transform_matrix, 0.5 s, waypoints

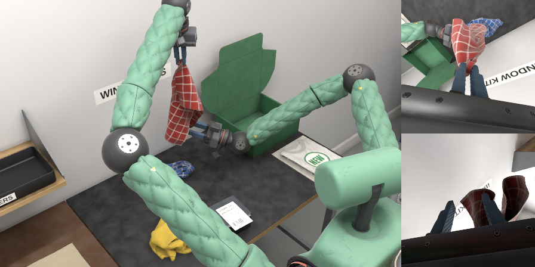R 866 -74 200, 72 65 26, -67 74 0, 51. L 810 -6 537, 12 -13 -98, 70 72 -1, 10. Base. Camera -289 776 1223, 63 -50 -59, -62 -78 -2
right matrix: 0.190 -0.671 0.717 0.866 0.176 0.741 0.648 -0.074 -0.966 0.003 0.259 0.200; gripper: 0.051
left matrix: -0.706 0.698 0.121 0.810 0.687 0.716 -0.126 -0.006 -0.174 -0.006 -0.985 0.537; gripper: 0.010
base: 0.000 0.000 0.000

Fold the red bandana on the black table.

right matrix: 0.188 -0.677 0.712 0.870 0.178 0.736 0.653 -0.070 -0.966 0.004 0.259 0.201
left matrix: -0.705 0.699 0.121 0.810 0.687 0.715 -0.126 -0.007 -0.175 -0.005 -0.985 0.537; gripper: 0.005
base: 0.000 0.000 0.001
